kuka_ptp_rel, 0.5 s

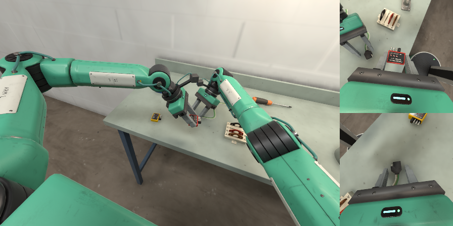R joints 74 -17 -46 19 -107 102 -109, 673 128 28, -46 35 -81, 62 79 -1, 48. L joints 95 52 -98 117 -82 49 -13, 542 113 129, 16 -57 -81, -96 -26 0, 49. Torso joints 614. Camera 132 35 549, 66 28 -69, 39 -92 0

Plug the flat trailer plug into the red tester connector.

R: PTP_REL {A1 -1.38, A2 0.00, A3 -0.51, A4 0.99, A5 -0.09, A6 -0.74, A7 0.35}
L: PTP_REL {A1 -0.04, A2 0.08, A3 0.01, A4 -0.03, A5 0.06, A6 -0.01, A7 -0.12}
L: GRIP(39.0)
